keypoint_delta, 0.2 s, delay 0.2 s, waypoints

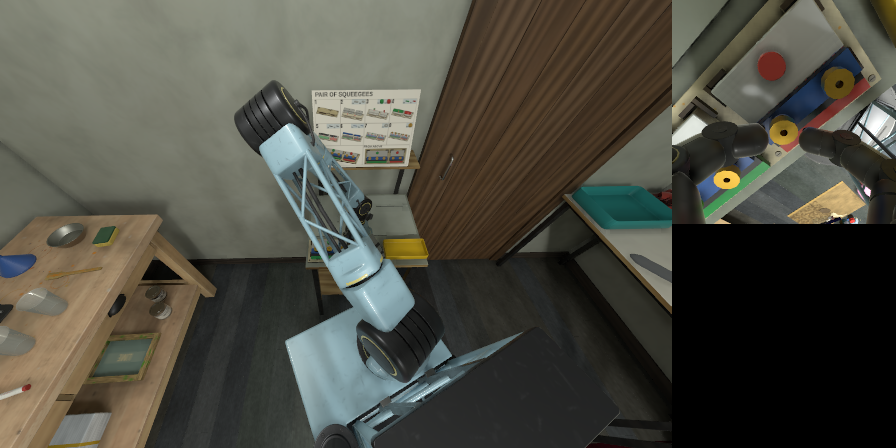R 103 889 570, 7 99 -8, 71 -11 -69, 24, tips 0 -25 158, 30 118 163, 0 23 161, -30 118 163. Camera 937, 0 78 63, 100 0 0

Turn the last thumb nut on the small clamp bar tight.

R497500492493501491526500544t500500500i500506495m500500500r500506495
